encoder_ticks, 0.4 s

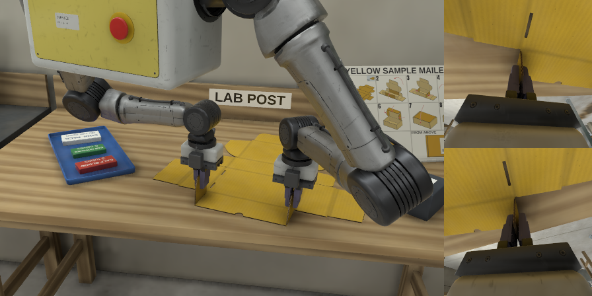R joints -5 42 -36 121 29 -88 40, 276 -250 49, 1 0 -100, 11 -99 0, 8. L joints 28 16 -85 108 30 -94 93, 250 -15 48, 0 0 -100, 11 -99 0, 3. Torso joints 492. Base. Camera -663 -528 608, 82 41 -41, 46 -89 2
1987,2531,1635,3420,2379,1050,2499,8,2369,2234,1081,3277,2388,980,3105,3,492,0,0,2048

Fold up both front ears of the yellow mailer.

1993,2529,1632,3418,2379,1044,2494,0,2367,2234,1083,3279,2387,979,3110,0,492,0,0,2048
